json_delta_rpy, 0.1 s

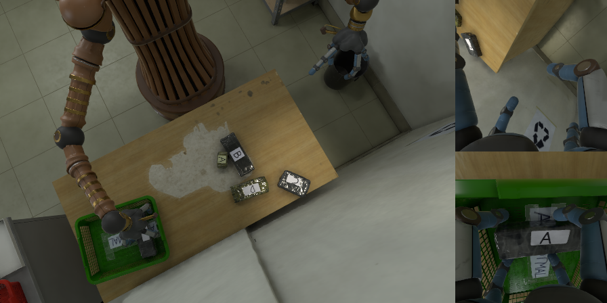R 819 -505 761, 14 -2 -99, 56 -82 10, 116, tips 0 -68 179, 68 -1 179, -1 68 179, -68 1 179. L 635 568 928, 42 -28 -86, -90 0 -44, 87, tips 0 54 179, 146 0 157, 0 -53 179, -144 0 160. Camera 895 -89 2082, -14 6 -99, 47 88 -1

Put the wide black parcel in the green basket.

{"right": {"position": {"x": 0.3, "y": -0.2, "z": 2.1}, "grip": 0.59}}
